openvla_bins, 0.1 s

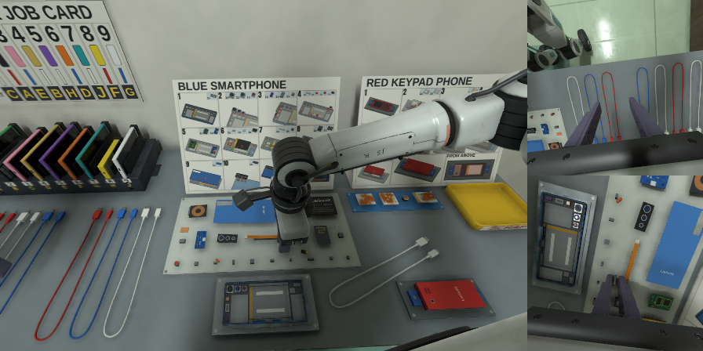R 46 157 544, 0 68 73, -13 -72 68, 13. L -437 142 355, 0 69 72, -100 5 -4, 60. Base. Camera 521, 0 -69 -73

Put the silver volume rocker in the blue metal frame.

128 129 129 128 128 128 26 128 128 128 128 128 128 119 128 128 128
